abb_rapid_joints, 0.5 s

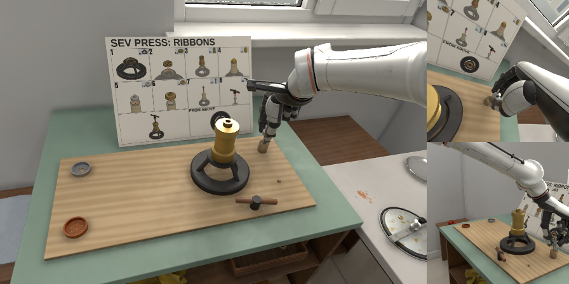R joints 22 44 73 -19 32 8, 793 -298 83, -1 0 -100, 86 -51 -1, 16, tips 22 47 176, 34 85 178, 8 84 178, -14 58 82, -30 58 74. Torso joints 456. Camera 343 163 559, 64 -40 -65, -46 -88 10
MoveAbsJ [22.2,43.6,73.1,-19.1,31.9,8.1], vmax, fine, tool0;
g_MoveTo 16.3;
Set_thumb [21.6,47.2,176.3];
Set_index [33.8,85.5,177.8];
Set_middle [8.3,84.1,177.8];
Set_ring [-13.7,58.0,82.3];
Set_little [-30.4,58.1,74.5];
Set_torso [456.2];

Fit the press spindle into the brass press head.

MoveAbsJ [22.2,43.3,73.1,-19.1,32.1,8.0], vmax, fine, tool0;
g_MoveTo 1.5;
Set_thumb [22.5,63.7,171.3];
Set_index [31.9,76.4,174.7];
Set_middle [8.4,76.6,174.8];
Set_ring [-14.5,60.5,79.5];
Set_little [-30.3,58.8,72.9];
Set_torso [503.9];
